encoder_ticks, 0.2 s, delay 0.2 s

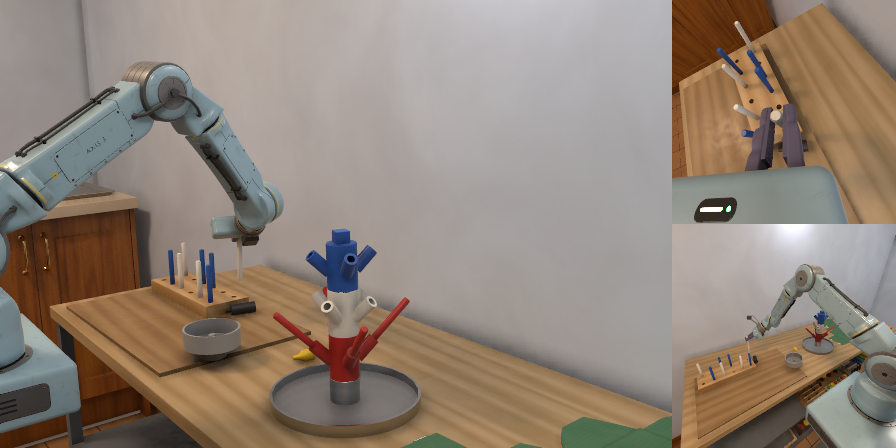R joints -6 52 5 91 71 57 32, 669 251 182, 24 83 -51, 96 -29 -3, 10. Torso joints 582. Base. Camera -105 -1153 521, 58 79 -20, 80 -60 -3
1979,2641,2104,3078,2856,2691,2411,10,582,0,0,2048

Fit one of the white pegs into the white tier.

2050,2609,2047,3043,2757,2771,2548,0,582,0,0,2048
